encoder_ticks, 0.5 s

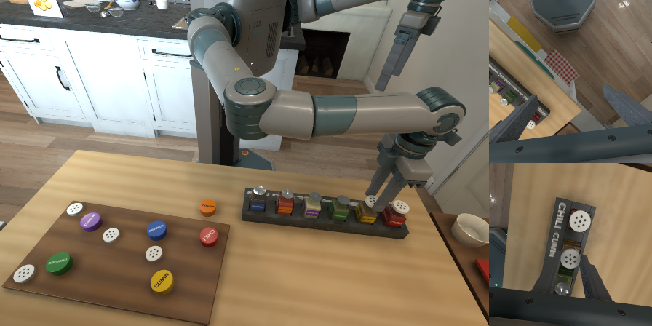R joints 86 35 -81 77 -95 96 1, 717 -264 114, 0 0 -100, 65 -76 0, 37. L joints 112 12 -89 86 -69 97 -105, 586 -17 318, 0 0 -100, 0 100 0, 128. Torso joints 611. Base. Camera 704 -799 593, -45 58 -68, 75 65 5
3026,2447,1126,2920,969,3136,2058,37,3323,2186,1036,3021,1263,3153,853,128,611,0,0,2048

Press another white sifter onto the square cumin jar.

3012,2445,1122,2913,961,3121,2053,0,3321,2184,1035,3016,1262,3154,849,128,611,0,0,2048
